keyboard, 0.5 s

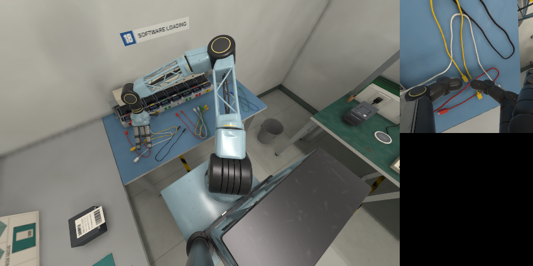R -328 760 479, 2 98 -18, 13 -18 -97, 15, tips 0 -20 158, 30 125 157, 0 18 159, -30 125 157. Base. Camera 1631, 0 85 53, 100 0 0

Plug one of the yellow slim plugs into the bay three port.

> a29 f8 s14 q28
